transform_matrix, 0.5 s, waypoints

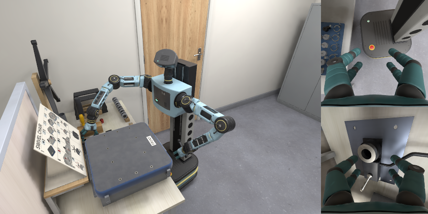R 646 -223 719, 35 2 -94, -93 12 -34, 70, tips 18 -44 132, 19 43 131, -19 43 131, -19 -43 131. L 131 226 575, -8 -55 -83, -99 14 0, 60, tips 19 38 131, 19 -38 131, -19 -38 131, -19 38 131. Base. Camera 849 952 1635, -51 -68 -52, -79 61 -2
right matrix: -0.105 -0.931 0.348 0.646 -0.992 0.121 0.023 -0.223 -0.064 -0.343 -0.937 0.719; gripper: 0.070; thumb: 0.018 -0.044 0.132; index: 0.019 0.043 0.131; middle: -0.019 0.043 0.131; ring: -0.019 -0.043 0.131
left matrix: -0.116 -0.990 -0.080 0.131 -0.823 0.141 -0.550 0.226 0.556 0.003 -0.831 0.575; gripper: 0.060; thumb: 0.019 0.038 0.131; index: 0.019 -0.038 0.131; middle: -0.019 -0.038 0.131; ring: -0.019 0.038 0.131
base: 0.000 0.000 0.000

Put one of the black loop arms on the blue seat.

right matrix: -0.116 -0.926 0.359 0.648 -0.993 0.121 -0.010 -0.237 -0.034 -0.358 -0.933 0.718; gripper: 0.071; thumb: 0.019 -0.044 0.132
left matrix: -0.115 -0.990 -0.081 0.131 -0.823 0.141 -0.550 0.226 0.556 0.003 -0.831 0.574
